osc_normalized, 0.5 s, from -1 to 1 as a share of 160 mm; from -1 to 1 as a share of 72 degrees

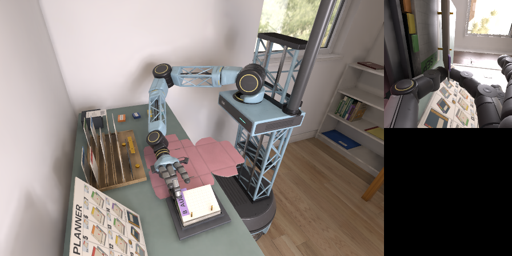R 578 367 75, -4 98 -20, 2 21 98, 0, tips 0 -13 175, 30 94 176, 0 10 178, -30 96 176. Base. Camera 728 865 717, -31 -78 -55, -94 35 3

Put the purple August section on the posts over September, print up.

[0.198, -0.032, 0.165, -0.034, -0.047, 0.061, 0.94, 0.000, -0.019, 0.002, 0.000, 0.077, -0.038, 0.000, 0.019, 0.003, 0.000, 0.085, -0.045, 0.000, 0.000, 0.000]
